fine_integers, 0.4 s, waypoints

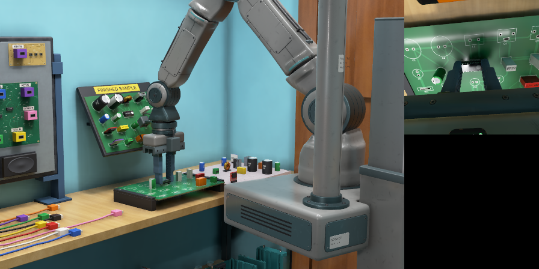R 488 180 35, 0 0 -100, 25 -97 0, 30. Base. Camera -937 1014 407, 82 -55 -15, -56 -83 0
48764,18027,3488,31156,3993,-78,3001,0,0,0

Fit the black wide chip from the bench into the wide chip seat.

48714,17944,2103,31166,3908,-106,0,14,0,3
